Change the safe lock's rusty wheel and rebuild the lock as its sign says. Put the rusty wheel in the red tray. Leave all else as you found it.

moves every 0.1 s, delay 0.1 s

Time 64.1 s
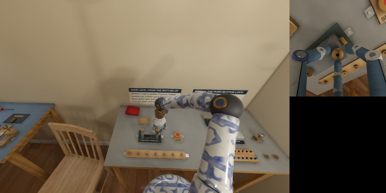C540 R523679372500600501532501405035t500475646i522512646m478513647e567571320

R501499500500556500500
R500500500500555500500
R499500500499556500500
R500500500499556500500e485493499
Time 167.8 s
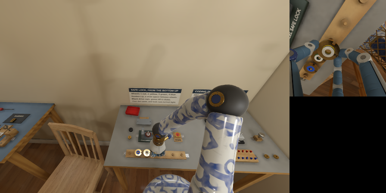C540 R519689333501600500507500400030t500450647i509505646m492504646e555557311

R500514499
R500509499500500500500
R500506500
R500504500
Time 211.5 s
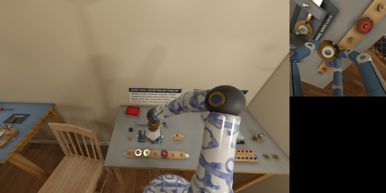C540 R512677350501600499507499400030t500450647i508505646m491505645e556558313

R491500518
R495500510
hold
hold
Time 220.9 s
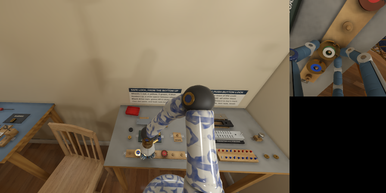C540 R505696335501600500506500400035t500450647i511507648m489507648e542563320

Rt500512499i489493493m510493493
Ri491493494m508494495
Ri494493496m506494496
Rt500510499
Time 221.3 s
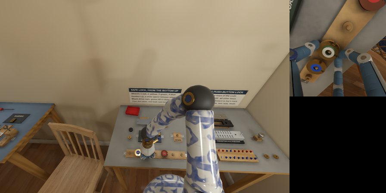C540 R505696335501600500506500400029t500451647i507506645m492506645e542563320

Rm505493496
hold
R500499500i495492496
R500496500
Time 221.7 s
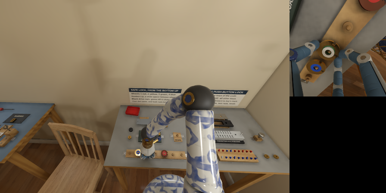C540 R505696335501600500506500400030t500450647i507506645m492505645e542563320

R500490500
R501483500i496492497m504493497
R501477500
R501473502
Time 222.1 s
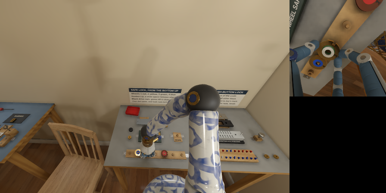C540 R505691335501600500506500400030t500450647i508505645m492505645e543561318

R501473505
R501477509
R501482514
R502487518i497492497m504493497
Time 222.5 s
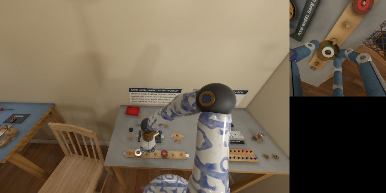C540 R505680338501600500506500400030t500450647i508505646m491505646e548555312

R502491523
R503495529
R503498533
R504500534
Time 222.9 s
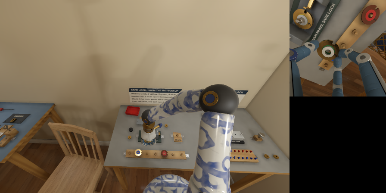C540 R506677348501600500506499400030t500450647i508505646m491504646e552557313

R504500528500500500500m502493497
R503500519
R501500511
hold
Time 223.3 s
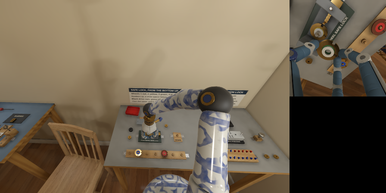C540 R508677359501600499506499400030t500450647i508505646m491504646e554563318

hold
hold
R500500503
R500501508
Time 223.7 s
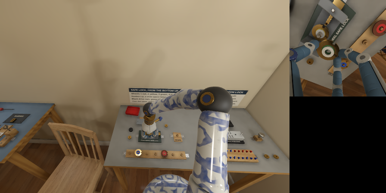C540 R507677359501600499506499400030t500450647i508505646m491504646e554563318

R500504514
R500506518501500500500
R500510515
R501513511
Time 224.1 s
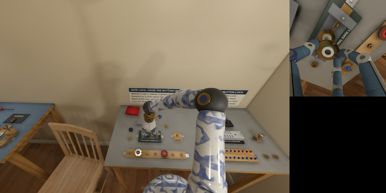C540 R508680365501600500506500400030t500450647i508505646m491504646e553566321

R501512506
R500509502
hold
R500501499
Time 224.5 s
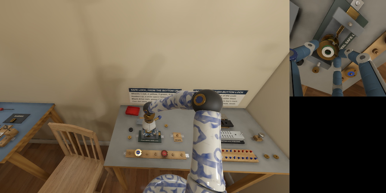C540 R508684368501600500506500400030t500450647i508505646m491504646e553570324

R500500500
hold
hold
R500501500
R500504500
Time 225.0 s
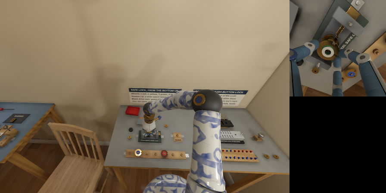C540 R508685368501600500506500400030t500450647i508505646m491504646e553570325

R500505500
R500505500
R500505500
R500505500
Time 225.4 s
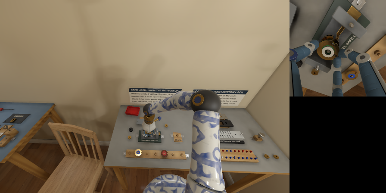C540 R508687368501600500506500400030t500450647i508505646m491504646e552571325

R500505499
R500505499
R500505500
R500504501
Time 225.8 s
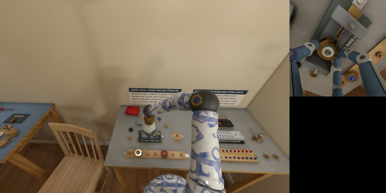C540 R508689367501600500506500400030t500450647i508505646m491504646e552573326

R500504500
R500504500e503504502
R500503500
hold
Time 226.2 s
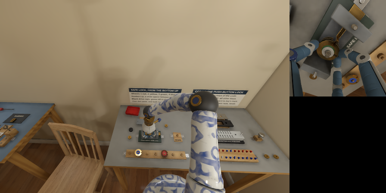C540 R508691368501600500506500400030t500450647i508505646m491504646e552574327

R500500500
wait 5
Rt500491500i503501500m497501500
hold
R500500500m497501500
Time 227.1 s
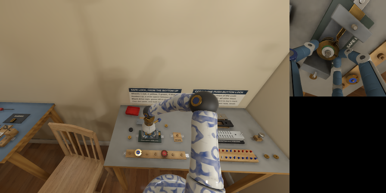C540 R508691368501600500506500400030t500450647i508505646m491504646e552574327

Rt500495500i503501500m498502500
Rt500499500i503502500m498502500
Rt500501500m498502500
Ri502502500m498502500
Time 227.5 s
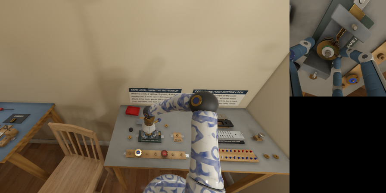C540 R508691368501600500506500400042t500440647i511506646m487506646e552574327

Ri503502500m497502500
Ri503502500m496503501
Ri504502501
Ri504502501
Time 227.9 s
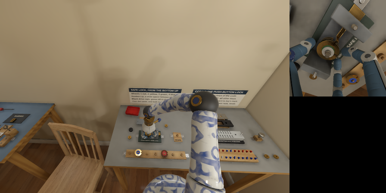C540 R508691368501600500506500400047t500442647i515509646m484509646e552574327

hold
R500499500
R500494500
R501487500
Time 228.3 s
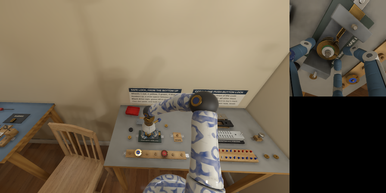C540 R508691368501600500506500400050t500442647i518511647m483510646e552574327

R501477499
R500471499
R497474495
R494483489
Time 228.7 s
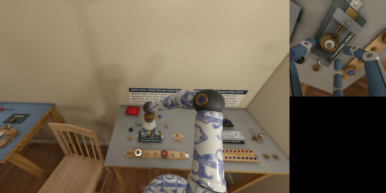C540 R508681367501600501506500400050t500442647i518511647m483510646e554569324

R489491479
R484497469
R479500460
R477500456
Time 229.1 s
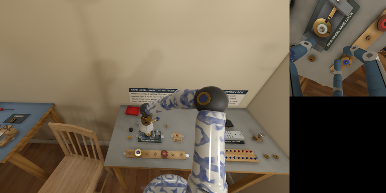C540 R502677357501600501506501400050t500442647i518511647m483510646e551563319

R479501460
R483503466499499500500
R486507473
R489512479
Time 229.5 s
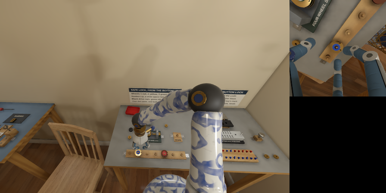C540 R493678341502600501507501400050t500442647i518511647m482510646e544558315

R492519485
R495523489
R497521495
R499515498
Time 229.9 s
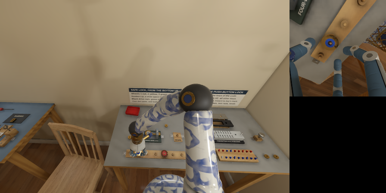C540 R490687335502600500507500400050t500442647i518511647m482510646e538560317

R500508500
hold
hold
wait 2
R501503500
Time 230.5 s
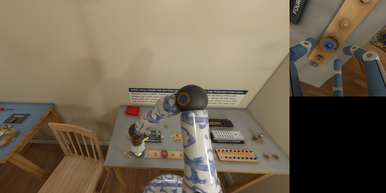C540 R490690335501600500507500400050t500442647i518511647m482510646e536562320

R500508501
R500512502
R500513502
R500512500
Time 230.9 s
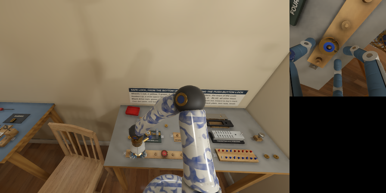C540 R490693335502600500507500400050t500442647i518511647m482510646e535564321

R500508500
R500504500
hold
hold
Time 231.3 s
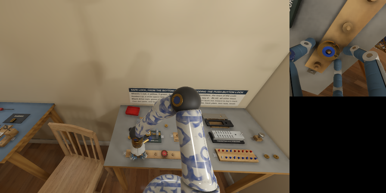C540 R490697336502600500507500400050t500442647i518511647m482510646e533566323

hold
Rt500507500i496497500m504498500
hold
Rt500506500i496497500m504498500
Rt500505500i495497500m504498500
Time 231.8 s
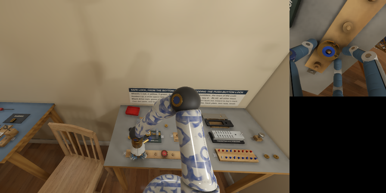C540 R490697336501600500507500400043t500447647i516509647m485509647e533566323

Rt500505500i495498500m504498500
Rt500505500i495498500m504498500
Rt500501500i499499500m501499500
Rt500504499i495497497m505497497
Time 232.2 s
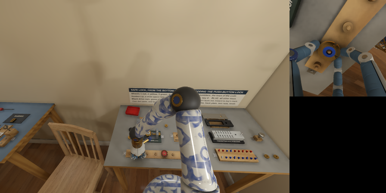C540 R490697336501600500507500400035t500451647i512507647m488507647e533566323

Rt500507499i492494494m509494494
Rt500510499i489493493m511493493
Rt500510499i491494495m509494495
hold
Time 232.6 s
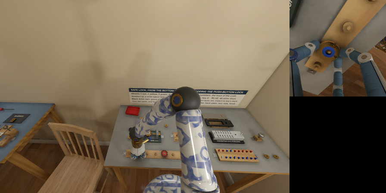C540 R490697335501600500507500400032t500451647i509506646m490506645e533566323

Rt500511499i495493497m505494497
hold
hold
R500496500t500510499i496492496
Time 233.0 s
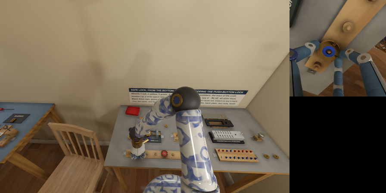C540 R490697335501600500507500400030t500451647i507506645m492506645e533566323

R500492500
R501485500m504493497
R501478500
R501472501i497492497m503493497
